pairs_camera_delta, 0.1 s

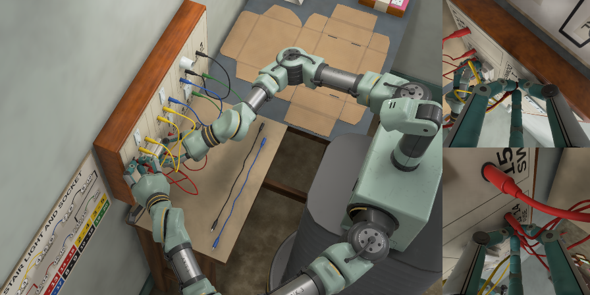R -171 39 1647, -87 42 27, 45 90 3, 7, tips 0 -13 147, 14 3 146, -6 1 142. L -212 45 1478, -39 -56 73, -90 6 -43, 7, tips 0 13 147, 10 -4 143, -10 -5 144. Base. Camera 1660, 0 -49 -87

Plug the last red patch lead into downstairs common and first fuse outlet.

R: position x=-2 y=-1 z=+0 rotation rx=+0.2 ry=-0.1 rz=+0.0 grip=+4 thumb thumb_x=+0 thumb_y=-5 thumb_z=+0 index index_x=+2 index_y=+5 index_z=+1 middle middle_x=-10 middle_y=+8 middle_z=+5 | L: position x=-1 y=+0 z=+0 rotation rx=+0.1 ry=+0.0 rz=-0.1 grip=-7 thumb thumb_x=+0 thumb_y=+0 thumb_z=-1 index index_x=-7 index_y=+1 index_z=-3 middle middle_x=+6 middle_y=+2 middle_z=-3 | base forward=+0 left=+0 turn_left=+0.0
